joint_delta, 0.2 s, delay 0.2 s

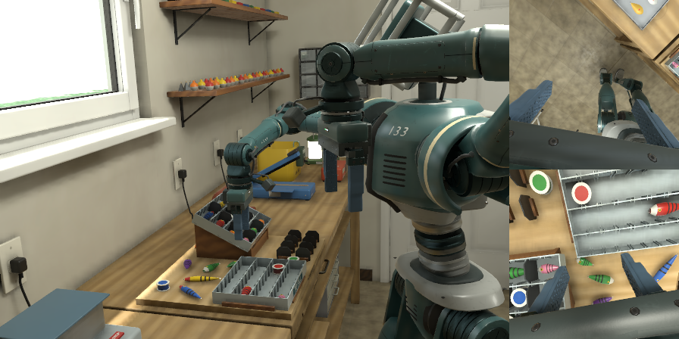R joints 98 60 -107 114 -90 79 73, 416 -266 140, 1 0 -100, 35 94 0, 72. L joints -5 127 31 122 -47 88 -137, 314 275 375, 0 0 -100, 0 -100 0, 110. Torso joints 491. Base. Camera 575 1056 603, -15 -96 -22, -99 16 -5

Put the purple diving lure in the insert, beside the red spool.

R500499500500500500501500 L500499499500499500499500 B491453606
